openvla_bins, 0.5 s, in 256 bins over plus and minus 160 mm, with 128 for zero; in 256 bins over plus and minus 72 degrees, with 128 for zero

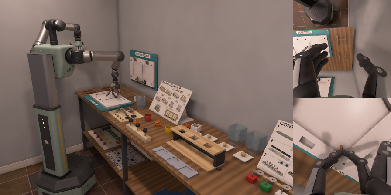R -323 -16 2380, 0 95 32, -98 -6 17, 0, tips 0 -8 144, 23 97 134, 0 5 146, -23 96 134. L -744 -478 2499, 0 95 31, -44 -28 85, 76, tips 0 48 145, 23 -46 147, 0 -46 146, -23 -46 147. Base. Camera 1619, 0 -95 -32

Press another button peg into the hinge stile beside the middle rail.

126 131 119 128 141 133 0 128 129 128 128 130 126 128 127 128 128 128 128 128 128 128 128 128 128 155 128 128 128 128 128 128 128 128 128 128 128 128 128 128 128
